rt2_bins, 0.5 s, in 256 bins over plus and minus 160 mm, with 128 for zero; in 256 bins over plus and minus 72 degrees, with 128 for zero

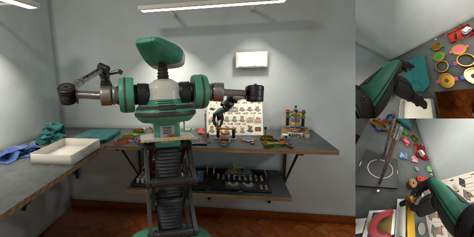R 360 -411 108, 0 0 -100, 76 65 0, 16, tips 14 32 123, 24 64 126, 6 62 125, -10 41 57, -21 41 52. L 398 332 336, 0 1 -100, -100 -1 0, 96, tips 15 12 123, 21 -106 124, 4 -106 125, -13 -107 122, -28 -104 102. Base. Camera -1461 141 523, 97 -14 -19, -15 -99 -3

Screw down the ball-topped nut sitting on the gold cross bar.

0 129 129 128 128 128 57 251 128 128 128 128 128 128 128 128 128 128 129 127 127 129 127 128 128 128 128 128 128 0 128 128 128 128 128 128 128 128 128 128 128 128 128 128 128 128 128 128
